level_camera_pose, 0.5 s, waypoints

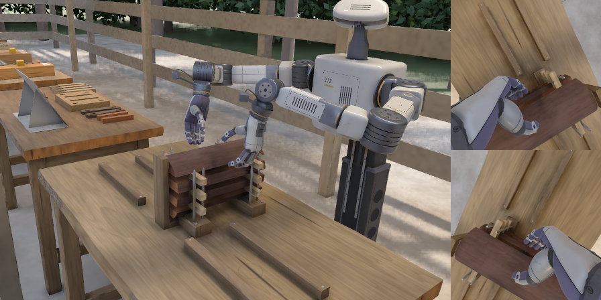R -82 443 1313, 22 58 -79, -44 78 45, 65, tips 15 7 124, 21 87 126, 4 88 125, -13 88 121, -27 87 110. L 26 442 1165, -68 60 43, -31 -76 57, 65, tips 15 -7 124, 21 -89 126, 4 -87 125, -13 -87 121, -28 -89 109. Base. Camera 688, 1 35 94, 100 -3 0
R479611578522558421456578545065t500500500i500500500m500500500r500500500l500500500 L506611541432560543469424557065t500500500i500500500m500500500r500500500l500500500 B500500500

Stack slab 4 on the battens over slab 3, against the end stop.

R482596602523558422456578545064i500499500m500499500l499502499 L530596537433559544469423556065t500501500i500502500
